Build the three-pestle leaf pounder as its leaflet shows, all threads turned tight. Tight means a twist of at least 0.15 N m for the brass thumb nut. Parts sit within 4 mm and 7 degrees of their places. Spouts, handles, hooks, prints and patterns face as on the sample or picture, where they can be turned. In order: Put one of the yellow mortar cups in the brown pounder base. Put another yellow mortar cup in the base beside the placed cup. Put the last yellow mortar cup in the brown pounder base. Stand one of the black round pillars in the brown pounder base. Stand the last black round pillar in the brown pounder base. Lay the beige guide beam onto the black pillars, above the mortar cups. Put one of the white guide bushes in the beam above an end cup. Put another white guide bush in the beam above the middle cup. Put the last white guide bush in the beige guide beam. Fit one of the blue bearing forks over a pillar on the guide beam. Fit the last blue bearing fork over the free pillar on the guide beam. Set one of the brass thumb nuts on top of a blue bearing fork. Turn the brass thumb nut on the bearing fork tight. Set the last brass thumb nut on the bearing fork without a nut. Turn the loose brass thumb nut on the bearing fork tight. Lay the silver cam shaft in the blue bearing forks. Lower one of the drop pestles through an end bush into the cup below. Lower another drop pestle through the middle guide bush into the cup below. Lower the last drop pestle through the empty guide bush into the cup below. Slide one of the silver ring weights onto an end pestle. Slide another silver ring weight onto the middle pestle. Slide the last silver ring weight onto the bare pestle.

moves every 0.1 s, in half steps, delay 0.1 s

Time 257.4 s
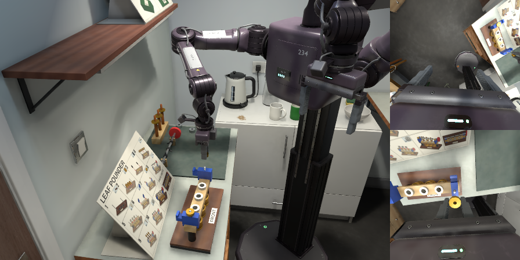C531 R502677496500600500523500597027e485580563 L571590407500600500438500578110e642522437

R500500500
hold
hold
hold
hold
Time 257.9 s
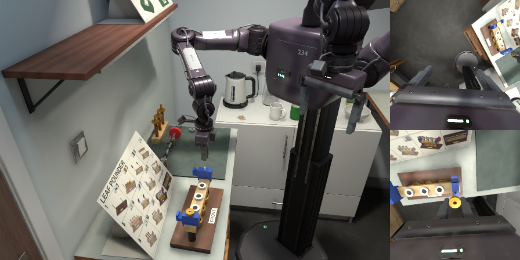C531 R502677495500600500523500597027e485580562 L571590407500600500438500578110e642522437

R499498504
R499498506
hold
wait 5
R502508502
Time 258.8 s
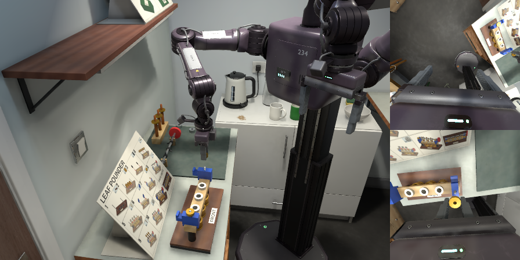C531 R501677496500600500523500597027e485580562 L571590407500600500438500578110e642522437

R502520502
R500532502
R500540502
R502536502
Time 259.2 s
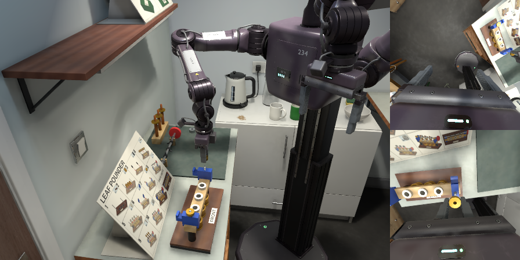C531 R501681496500600500523500597027e485583561 L571590407500600500438500578110e642522437

R502526502
R502518502500498500500
R503514505
R502512502
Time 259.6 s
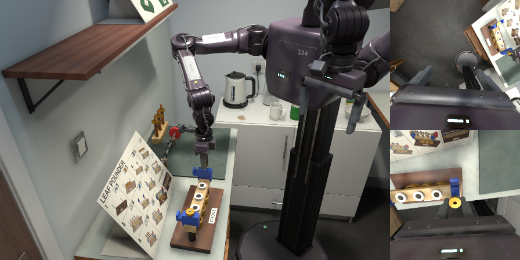C531 R501688496500600500523500597027e485586560 L571590407500600500438500578110e642522437

R502514502
R502514502
R502510502
R502504500
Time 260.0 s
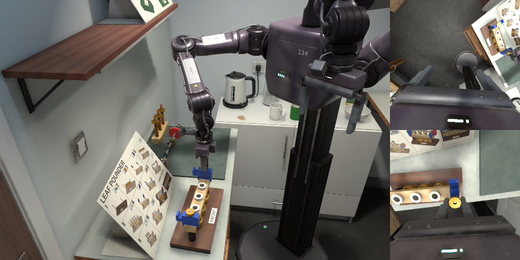C531 R501691496500600500522500597027e485588559 L571590407500600500438500578110e642522437

hold
hold
hold
R502504500500518500500
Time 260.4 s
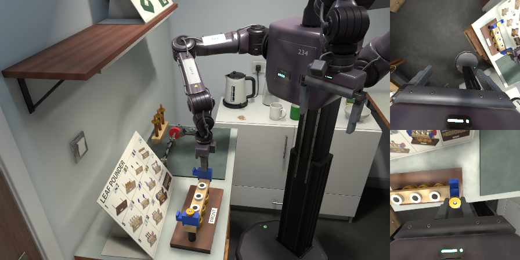C531 R501691496500600500522500597027e485588559 L571590408500600500438500578110e642522437

R502504500500540500500e500506498
R502504500500570500500
R502504500500596500500
R502504500500608500500e501522504
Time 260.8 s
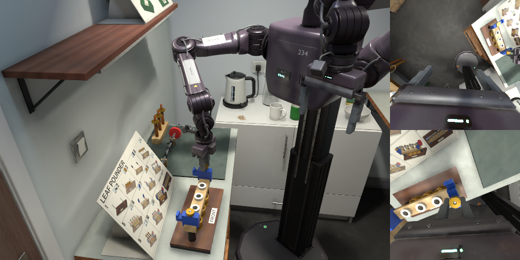C531 R501691496500600500558500581027e485589560 L571590407500600500438500578110e641523437

R502504500500610500500
R500504500500610500500
R500504500500610500500e501518506
R500504500500610500500
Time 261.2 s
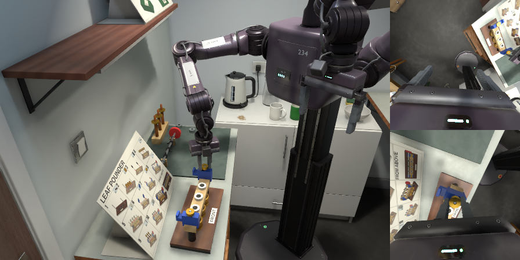C531 R501691496500600500599500513027e485594562 L571590408500600500438500578110e641522437

R500504500500612500500
R500504500498612500500
R500504500498606500500e504516503
R500504500500580500500
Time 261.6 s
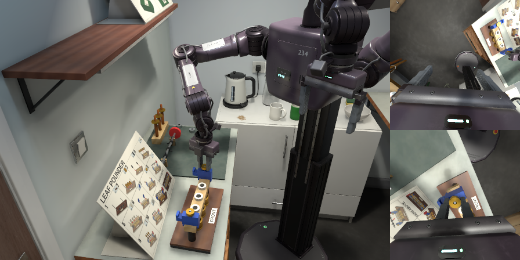C531 R501691496500600500576500435027e486598564 L571590407500600500438500578110e641523437

R500502500500552500500
R500502500500528500500
hold
hold
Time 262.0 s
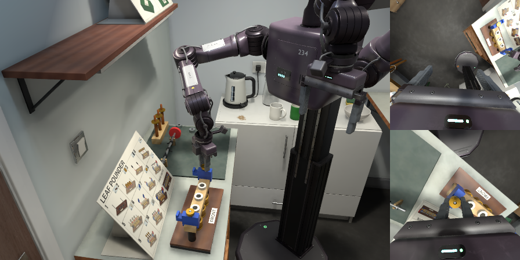C531 R501691496500600500551500414027e486599564 L571590407500600500438500578110e641522437

R500504500500500502510
hold
hold
hold
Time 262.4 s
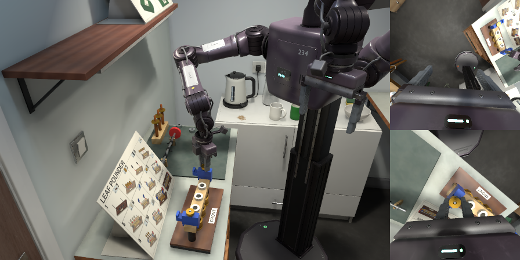C531 R501692496500600500551500414035e486599564 L571590407500600500438500578110e641522437

hold
hold
hold
hold
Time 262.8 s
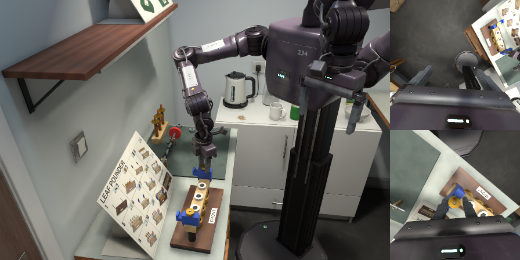C531 R501692495499600500551500414037e486600564 L571590407500600500438500578110e642522437

hold
R500498500500482500500
R500498500500460498500
R502498502500430498500
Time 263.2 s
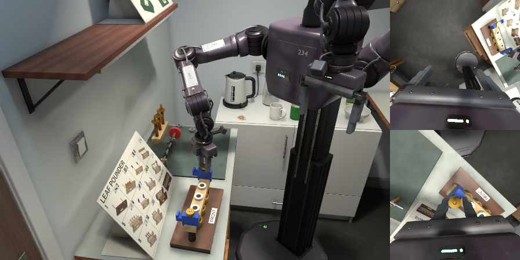C531 R501692495500600500559500419037e486599563 L571590407500600500438500578110e642522437

R502498502498404500500
R502498502498394500500e497480492
R502500502500392500500
R502500502500392502500
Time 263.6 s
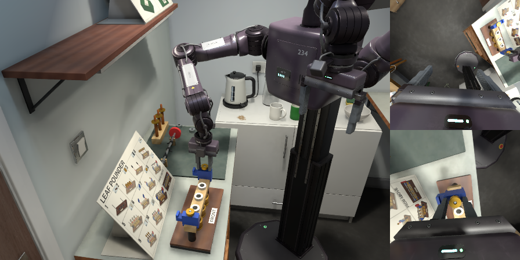C531 R501692495501600500597499477037e486597563 L571590407500600500438500578110e642522437

R502500502500392500500e498480488
R502498502500392500500
R502498502500390500500
R502498502500390500500e500478488
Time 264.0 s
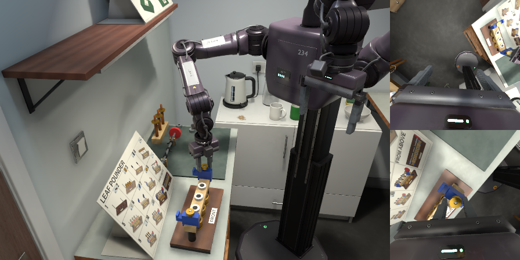C531 R501692495500600500583500557037e485592561 L571590407500600500438500578110e642522437

R502498502498392500500
R502498502500392500500
R502500502500392500500e500478482
R500498502500392500500
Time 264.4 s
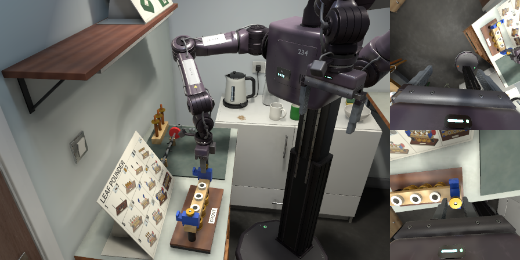C531 R501692495501600500514499599037e485588559 L571590407500600500438500578110e642522437

R502498502500390500500
R502498502498390500500
R502500502500392500500e502474482
R502498502500392500500
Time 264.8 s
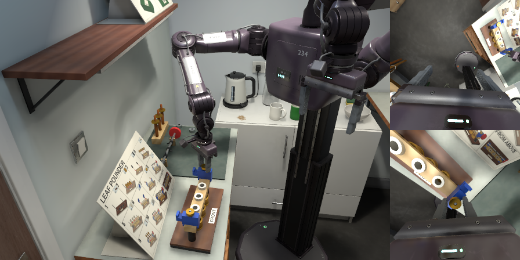C531 R501692496500600500436500577037e485583556 L571590407500600500438500578110e642523437

R500498502500392500500e501494494
R502500502500392500500
R502500502500390500500e501504496
R500498502500390500500
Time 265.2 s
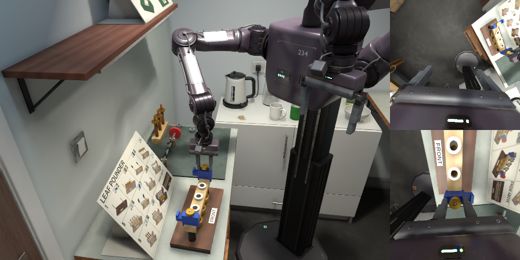C531 R501692495500600501400499505037e486580554 L571590407500600500438500578110e642523437

R499498504500392500500e500506500
R502498502500392500500
R502500502500390498500e500506498
R502498500500390500500
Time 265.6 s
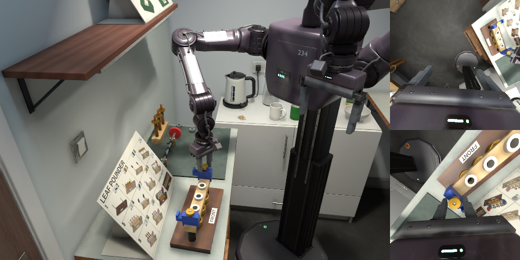C531 R501692496499600501429500430037e486580554 L571590407500600500438500578110e642523437

R502500502498396500500
R502498502500420500500
R502498502500448500500
R500498502500474500500
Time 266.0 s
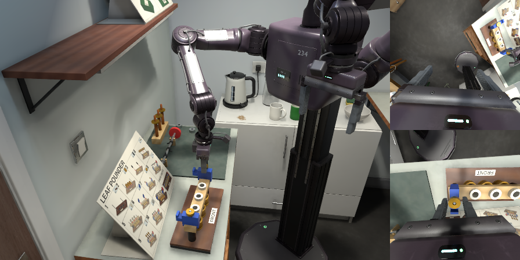C531 R501692495499600500489500401037e486577553 L571590407500600500438500578110e642523437

hold
hold
R502500502
hold
hold
R502498502500500500487
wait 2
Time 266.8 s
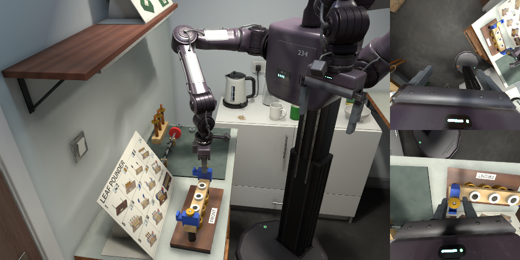C531 R501692495499600500496500400037e486577553 L571590407500600500438500578110e642523437

hold
hold
hold
hold
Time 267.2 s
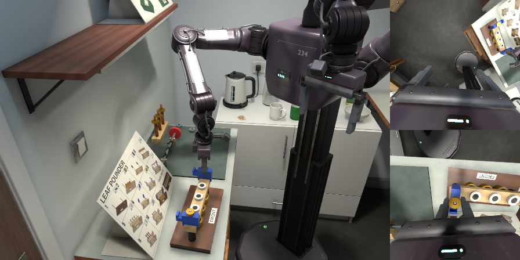C531 R501692496499600500496500400028e486577552 L571590407500600500438500578110e642523437

hold
R500498500498518500500
R500498500498540500500
R500498500498570500500
R500500500498596500500
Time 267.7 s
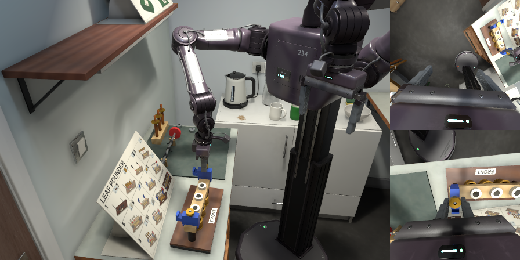C531 R501692496500600501475500403028e486578553 L571590407500600500438500578110e641523437

R500500498498608500500
R500500498500610502500e499524510
R500500498500610502500
R500500498498610502500
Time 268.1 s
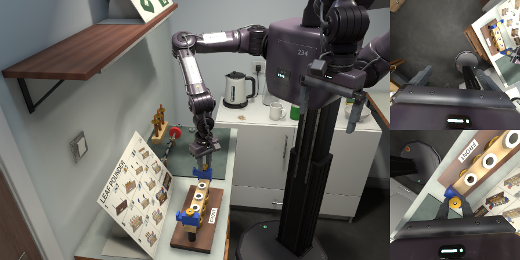C531 R501692496500600501413500451028e485583556 L571589408500600500438500578110e641522437

R500500498498610502500e501520508
R500500498500610502500
R500500498500610502500
R500500498500610502500
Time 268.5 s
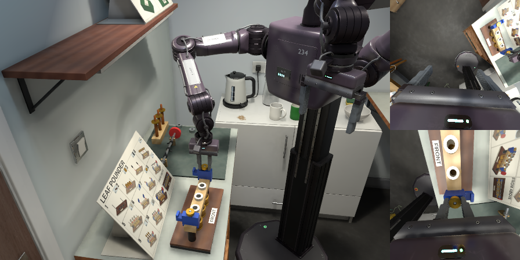C531 R501692496501600501405500531028e485588558 L571590408500600500438500578110e642522436

R500500498500610502500
R500500500500610502500
R498500500500610502500e502516502
R498500500502610502500
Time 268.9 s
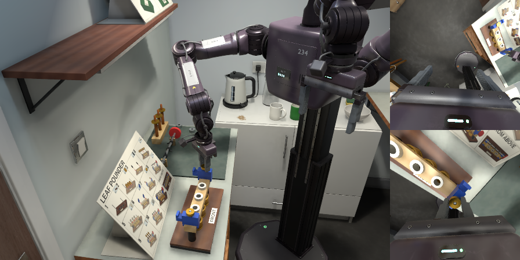C531 R501692496501600500459500591028e485593561 L571590407500600500438500578110e642522436

R498500500502610502500
R498500500502610502500
R498500500502610502500e501504496
R498500500502610500500e499494494
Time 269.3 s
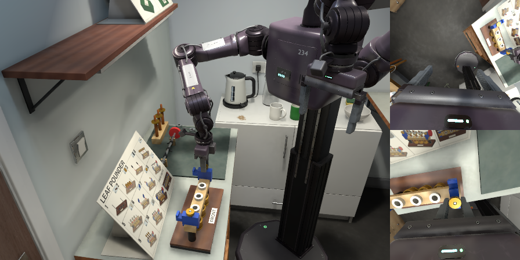C531 R501692496501600500539500592028e486597563 L571589408500600500438500578110e641522437

R500500500502610500500
R500500500502610500500e501502496
R500500500500610500500e499494494
R500500500500610500500
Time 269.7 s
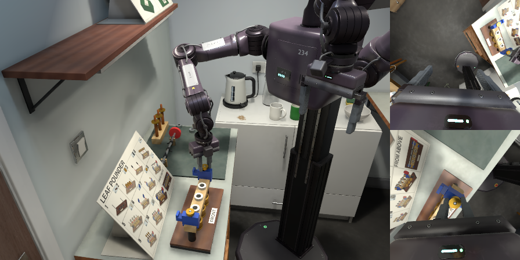C531 R501692496500600499594500533028e486597563 L571589407500600500438500578110e641522437

R500500500500610500500e501500496
R500500500500610500500
R500500500500610500500e502510498
R500500500500606500500
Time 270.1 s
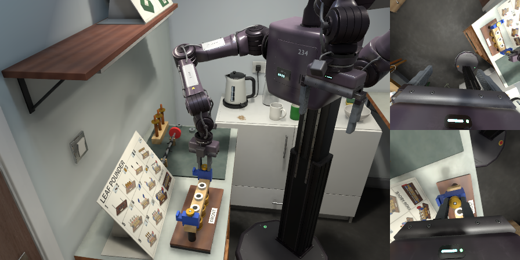C531 R501692496500600499588500453028e486597563 L571590407500600500438500578110e641522437

R500500500500582500500
R500500500500554500500
R500500500500528500500
hold
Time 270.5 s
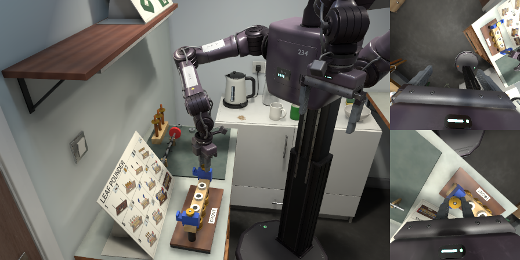C531 R501692496500600500551500414028e486600564 L571590408500600500438500578110e641522437

hold
R500500500500500500510
R500500500500500500508
hold
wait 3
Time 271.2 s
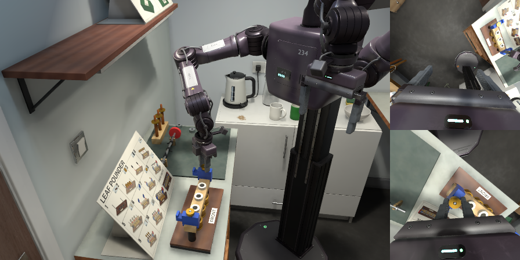C531 R501692496500600499550500413037e486601564 L571590407500600500438500578110e641522437

hold
hold
hold
hold
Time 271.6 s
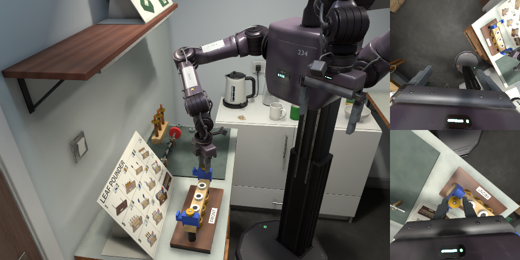C531 R501692495500600500550500413036e486601564 L571590407500600500438500578110e642522437

R502498502500482500500
R502498502500458500500e497486492
R502498500500430500500
R502498502500406500500
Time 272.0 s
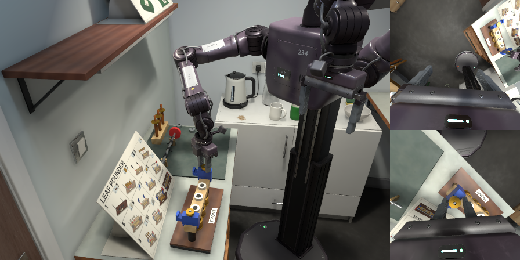C531 R501692495500600500563500422036e486599564 L571590407500600500438500578110e642522437

R502500502500394500500
R502500502500390500500e497482490
R502498502500390500500
R502498502500392500500
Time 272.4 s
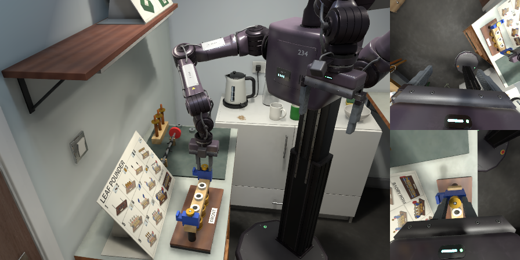C531 R501692495500600500599500488036e485596562 L571590407500600500438500578110e642522437

R502498502500392500500e498476488
R500498502500392500500
R500498502500390500500
R502500502500390500500
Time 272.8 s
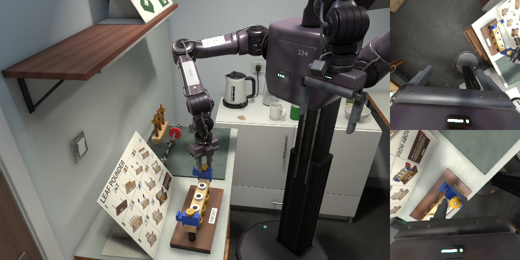C531 R501692495500600500576500564036e485591560 L571590407500600500438500578110e642522437

R502498502500392500500e500478486
R504500503500392500500
R502498502498390500500
R502498502500390500500e500478484
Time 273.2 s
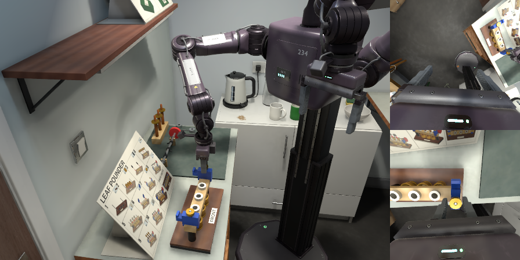C531 R501692495500600501504499600036e485587558 L571590407500600500438500578110e642522437

R500498502500392500500
R500498502500392500500e503472480
R502500502500392500500e502484488
R502500502500392500500
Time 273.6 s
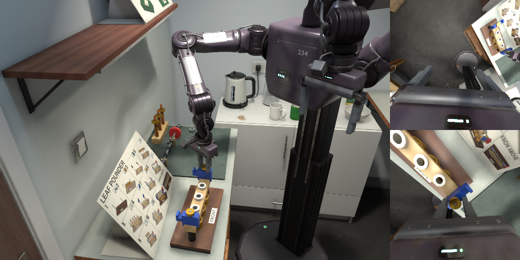C531 R501692496500600501429499570036e485581555 L571590407500600500438500578110e642522437

R502500502500392500500e501502496
R500498502500392500500e500506498
R501498504500390498500e500506500
R502498502500390500500
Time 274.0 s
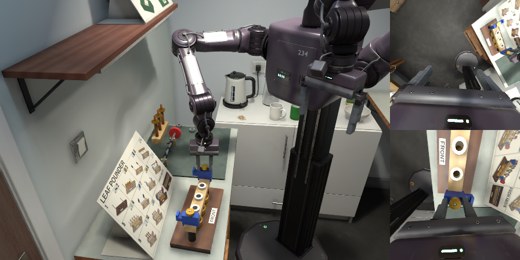C531 R501692495499600501400499495036e485581554 L571590407500600500438500578110e642523437

R502500502498392500500e501494494
R502498502500392500500e500504498
R500498500500392500500
R502500502500396500500
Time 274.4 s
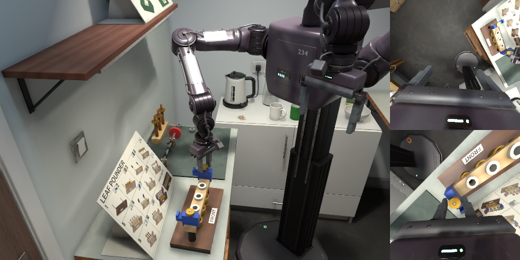C531 R501692495499600500436500423036e485580554 L571590407500600500438500578110e642522437

R502498502500418500500
R502498502500446500500
R500498502500474500500
hold
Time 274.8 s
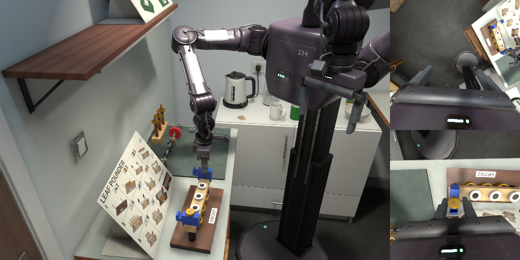C531 R501692495499600500493500400036e486577552 L571590407500600500438500578110e642522437

hold
R502500502500500500488
hold
hold
hold
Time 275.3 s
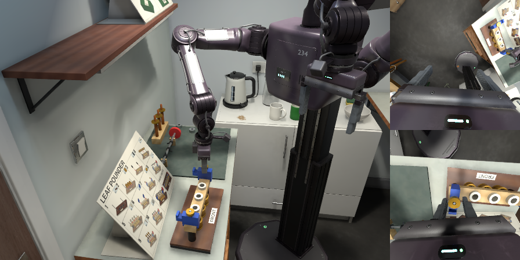C531 R501692496499600500497500400031e486577552 L571590407500600500438500578110e642522437

hold
hold
R502498500498518500495
R502498500498540500500
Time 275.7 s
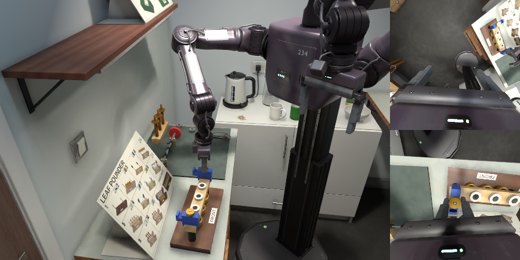C531 R501692496499600500495500400028e486577552 L571590407500600500438500578110e642523437

R502498500498570500500
R502498498498596500500
R500498498498608500500
R500498498498610502500
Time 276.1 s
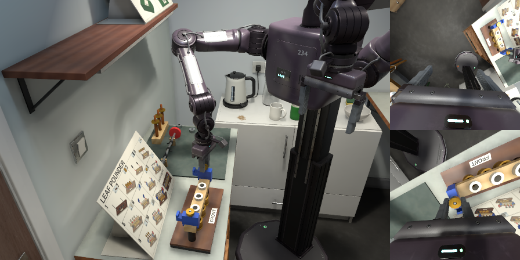C531 R501692496500600501440500420028e485580554 L571590407500600500438500578110e642523437

R500498498500610502500e499522508
R500498498500610502500
R500498498500610502500
R500498498498610502500
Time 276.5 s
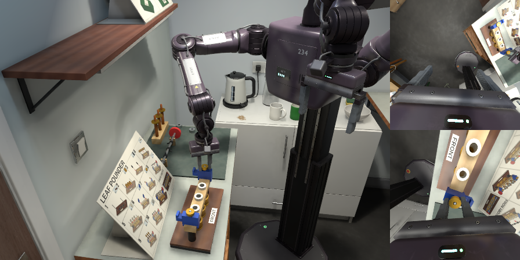C531 R501692496500600501401500490028e485586557 L571590408500600500438500578110e642522437

R500498498500610502500e501520506
R500498498500610502500
R498498498500610502500
R498498498500610502500
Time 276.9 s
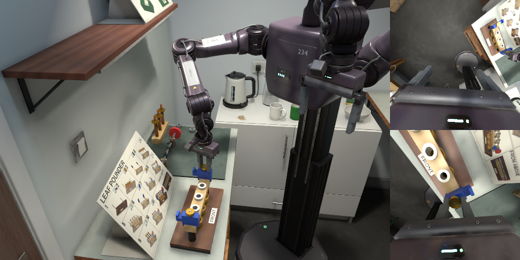C531 R501692496501600501425500567028e485591560 L571590408500600500438500578110e642522436

R498498498500610502500e502516502
R498498500502610502500
R498498500502610502500
R498498500502608502500
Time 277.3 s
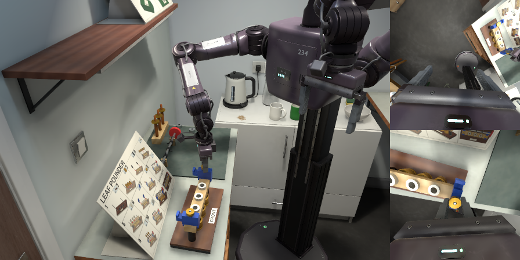C531 R501692496501600500499500600028e485595562 L571590407500600500438500578110e642522437

R498498500502610500500e501504494
R498498500502610500500e499494492
R498498500502608500500
R498498500502610500500e501504494
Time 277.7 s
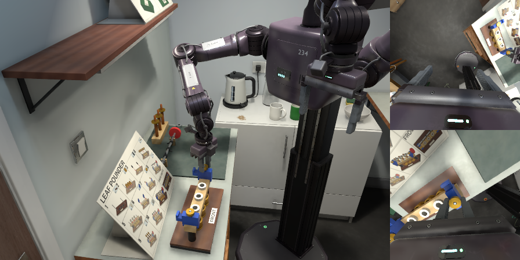C531 R501692496501600499573500568028e486597563 L571589407500600500438500578110e641522437

R500498500500610500500e499494494
R500498500500610500500
R500498500500610500500e501502496
R500498500500608500500e499494496
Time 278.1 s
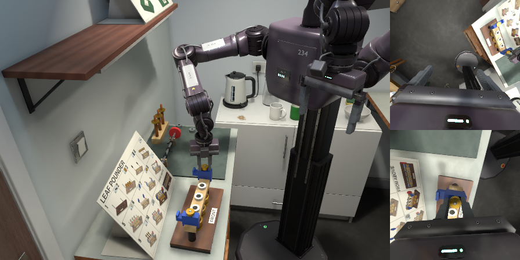C531 R501693496500600500600500492028e486598563 L571590407500600500438500578110e641522437

R500498500500608500500
R500498500500604500500
R500498500500582500500
R500498500500554500500
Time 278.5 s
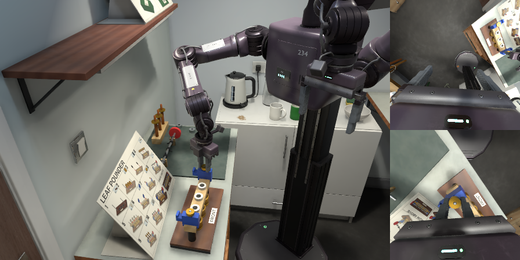C531 R501693496500600500565500424028e486599564 L571590407500600500438500578110e641523437

R500498500500526500500
R500498500500508500500
hold
hold
